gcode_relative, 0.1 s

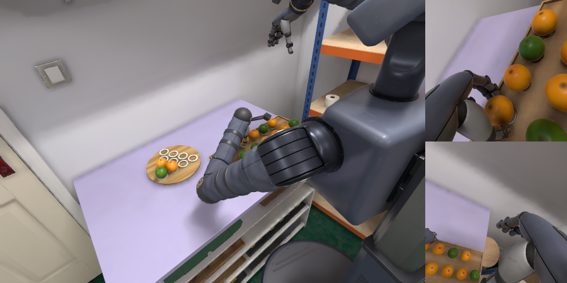R 500 -60 453, 0 0 -100, 100 0 0, 96, tips 15 -12 123, 21 106 124, 4 106 125, -13 107 122, -28 104 102. L 548 77 47, 0 0 -100, -94 34 0, 43, tips 15 -18 124, 24 -77 125, 6 -76 125, -10 -40 63, -21 -39 57. Base. Camera -197 464 706, 75 -23 -62, -38 -92 -11

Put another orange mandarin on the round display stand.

T2 G91 G1 X2.7 Y12.1 Z7.9 A0.0 B0.1 C2.0 S27.4
T2 M100 (little) 0.0 -1.0 -0.8
